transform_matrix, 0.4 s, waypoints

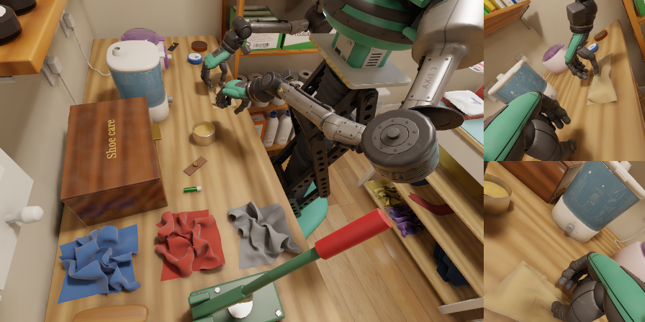R 353 -232 52, -4 0 -100, 99 12 -4, 26, tips 15 25 124, 21 66 125, 4 66 125, -13 63 122, -28 67 109. L 330 -24 102, 14 -19 -97, -56 79 -24, 24, tips 15 -27 125, 21 -67 126, 4 -67 125, -13 -67 122, -27 -69 109. Base. Camera 492 596 614, -21 -59 -78, -97 22 10
right matrix: -0.124 0.992 -0.036 0.353 0.992 0.124 -0.005 -0.232 0.000 -0.036 -0.999 0.052; gripper: 0.026; thumb: 0.015 0.025 0.124; index: 0.021 0.066 0.125; middle: 0.004 0.066 0.125; ring: -0.013 0.063 0.122; little: -0.028 0.067 0.109
left matrix: -0.818 -0.558 0.141 0.330 -0.575 0.795 -0.193 -0.024 -0.004 -0.239 -0.971 0.102; gripper: 0.024; thumb: 0.015 -0.027 0.125; index: 0.021 -0.067 0.126; middle: 0.004 -0.067 0.125; ring: -0.013 -0.067 0.122; little: -0.027 -0.069 0.109
base: 0.000 0.000 0.000

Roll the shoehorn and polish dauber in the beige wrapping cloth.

right matrix: -0.124 0.991 -0.051 0.365 0.992 0.124 -0.009 -0.231 -0.002 -0.052 -0.999 0.051; gripper: 0.012; thumb: 0.015 0.031 0.124; index: 0.021 0.058 0.125; middle: 0.004 0.057 0.126; ring: -0.013 0.056 0.122; little: -0.028 0.059 0.109
left matrix: -0.818 -0.558 0.141 0.330 -0.575 0.795 -0.194 -0.024 -0.004 -0.239 -0.971 0.102; thumb: 0.015 -0.028 0.125; index: 0.021 -0.067 0.125; ring: -0.013 -0.066 0.121
